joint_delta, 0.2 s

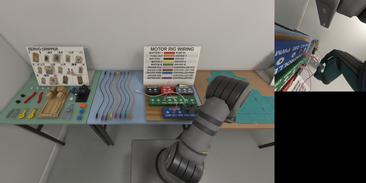R joints 29 39 -28 117 -113 -104 -52, 367 -117 125, 82 42 -39, -40 91 13, 0, tips 15 32 89, 15 50 91, 5 38 52. Torso joints 557. Base. Head 0 52. Camera 15 158 703, 62 0 -79, 0 -100 0

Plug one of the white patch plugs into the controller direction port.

R503515504495503505490500t502512493i503487493m500500500 B500500500
